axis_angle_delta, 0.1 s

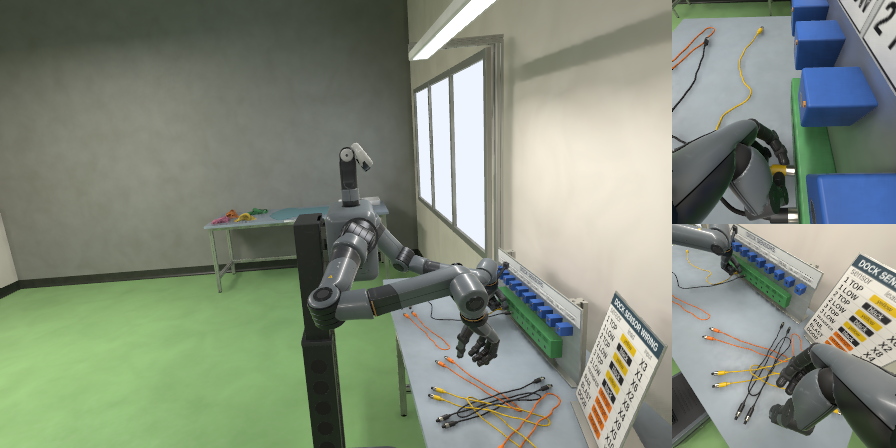R 333 -469 244, -38 17 -91, 89 34 -31, 24, tips 17 26 124, 25 67 125, 6 67 125, -14 67 121. L 653 159 64, 55 -28 -79, 30 -82 49, 0, tips 11 -37 107, 25 -57 111, 6 -45 64, -14 -43 56. Base. Camera 69 -1491 849, -5 98 -22, 100 3 -9

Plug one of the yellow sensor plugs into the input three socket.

right position: 0.1 -0.1 -0.1; rotation: 0.83 0.55 -0.01 0.1; gripper: 2.4; thumb: 0.0 0.0 0.0; index: 0.0 0.0 0.0; ring: 0.0 0.0 0.0
left position: 0.6 -0.5 0.6; rotation: -0.14 -0.89 -0.43 1.0; gripper: 0.0; thumb: 1.0 -2.0 -1.3; index: -0.2 2.4 -1.8; middle: 0.0 0.0 0.0; ring: 0.0 0.0 0.0
